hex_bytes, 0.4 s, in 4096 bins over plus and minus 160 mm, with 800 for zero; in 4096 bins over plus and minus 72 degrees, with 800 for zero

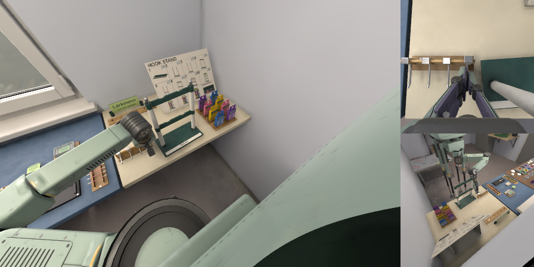R -255 535 369, -22 91 34, 84 0 54, 3. Base. Camera 591, 0 77 63, 100 0 0

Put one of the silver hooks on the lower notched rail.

7967BE4288047E27F0FFE800800800
